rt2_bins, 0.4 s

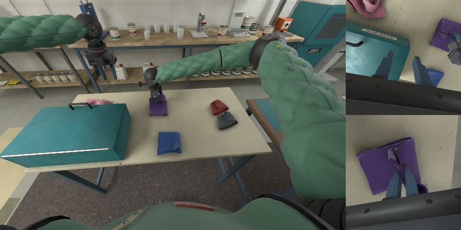R 776 54 85, 27 0 -96, 96 1 27, 10. L 717 266 294, 0 1 -100, 6 -100 -1, 40. Base. Head -5 48. Camera 136 -5 626, 66 -6 -75, -9 -100 0

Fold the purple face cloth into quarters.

0 104 128 116 129 106 128 241 128 128 128 128 128 128 162 128 128 128 128 128
